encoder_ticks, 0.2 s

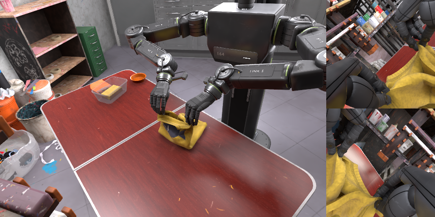R joints 80 60 -96 132 19 -55 76, 501 -130 120, 35 13 -93, 87 32 37, 0, tips 11 39 101, 17 47 105, 4 49 106, -11 42 103, -23 43 92. L joints 93 31 -108 123 21 -64 93, 500 -11 123, 33 -15 -93, -85 38 -36, 0, tips 13 -31 105, 18 -44 106, 3 -42 107, -11 -39 102, -23 -40 92. Torso joints 567. Base. Camera 987 290 619, -60 -52 -60, -59 80 -10
2956,2731,958,3547,2267,1425,2911,0,11,39,101,17,47,105,4,49,106,-11,42,103,-23,43,92,3109,2401,815,3453,2287,1316,3106,0,13,-31,105,18,-44,106,3,-42,107,-11,-39,102,-23,-40,92,567,0,0,2048

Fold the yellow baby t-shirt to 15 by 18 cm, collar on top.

2894,2768,957,3617,2137,1404,2970,0,18,66,84,17,26,95,4,35,99,-11,41,102,-23,43,92,3066,2407,801,3532,2171,1232,3159,0,18,-70,82,15,-20,93,5,-28,98,-11,-38,102,-23,-40,92,567,0,0,2048
